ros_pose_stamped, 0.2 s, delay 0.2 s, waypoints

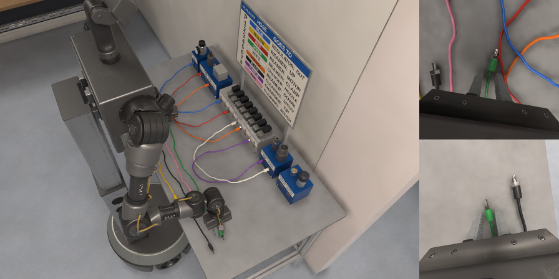R 228 -462 15, 0 -32 -95, -100 0 0, 25. L 264 204 15, 7 28 -96, 98 -22 0, 26. Base. Camera -49 -907 1437, 26 52 -82, 89 -45 0
right_pose: {position: {x: 0.2278, y: -0.4619, z: 0.0145}, orientation: {x: 0.699, y: -0.697, z: 0.113, w: 0.113}}
right_gripper: {position: 0.0254}
left_pose: {position: {x: 0.2637, y: 0.2042, z: 0.0152}, orientation: {x: -0.773, y: -0.617, z: -0.115, w: 0.090}}
left_gripper: {position: 0.0255}
base: {forward: 0.0000, left: 0.0000, turn_left: 0.000}

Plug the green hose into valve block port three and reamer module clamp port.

right_pose: {position: {x: 0.2276, y: -0.4621, z: 0.0137}, orientation: {x: 0.701, y: -0.694, z: 0.118, w: 0.113}}
right_gripper: {position: 0.0255}
left_pose: {position: {x: 0.2687, y: 0.2177, z: 0.0151}, orientation: {x: -0.773, y: -0.617, z: -0.115, w: 0.090}}
base: {forward: 0.0003, left: 0.0000, turn_left: 0.000}
